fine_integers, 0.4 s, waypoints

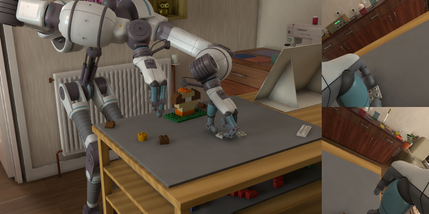R 832 -217 148, 0 0 -100, 94 -34 0, 23, tips 21 28 153, 22 88 155, 9 54 93. L 895 18 14, -1 0 -100, -100 -7 1, 21, tips 24 -29 133, 25 -86 135, 9 -54 93. Base. Camera 1788 -887 546, -77 55 -32, 59 81 -2
83158,-21688,14837,25676,18100,-5,2286,2100,2771,15310,2246,8800,15468,869,5393,9276,89477,1808,1446,22930,-21389,-101,2107,2433,-2877,13286,2528,-8606,13470,880,-5442,9261,0,0,0

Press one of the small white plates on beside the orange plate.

83157,-21677,14845,25675,18101,-5,2294,2113,2755,15313,2244,8759,15463,866,5403,9298,89478,1808,1246,22938,-21390,-90,2097,2439,-2923,13334,2506,-8721,13448,779,-5439,9307,2,4,0
